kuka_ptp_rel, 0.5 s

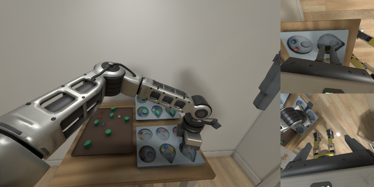R joints 140 37 -102 102 -47 101 -115, 344 -138 334, 0 0 -100, 0 -100 0, 110. L joints 97 10 -110 85 99 -72 -3, 444 -4 22, 0 0 -100, -97 -25 0, 17. Torso joints 331. Base. Camera 121 40 430, 78 39 -49, 44 -90 0

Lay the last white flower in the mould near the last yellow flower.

R: PTP_REL {A1 -0.01, A2 -0.06, A3 0.00, A4 -0.04, A5 0.00, A6 0.00, A7 0.01}
L: PTP_REL {A1 3.28, A2 8.29, A3 1.61, A4 5.38, A5 1.08, A6 -2.95, A7 -1.30}
